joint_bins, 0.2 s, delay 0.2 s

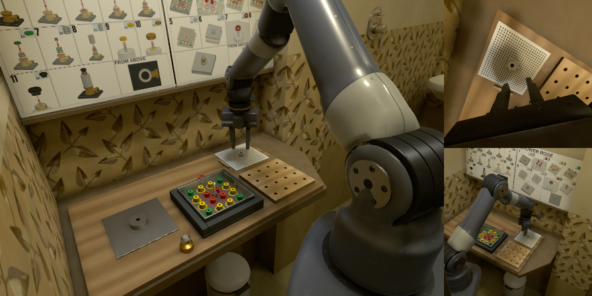R joints 38 52 74 0 55 33, 471 -322 78, -1 0 -100, -95 -32 1, 36. Torso joints 520. Base. Camera 109 390 492, 46 -75 -47, -87 -50 -5

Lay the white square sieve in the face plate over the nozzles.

129 130 125 128 129 127 84 128 128 128 128
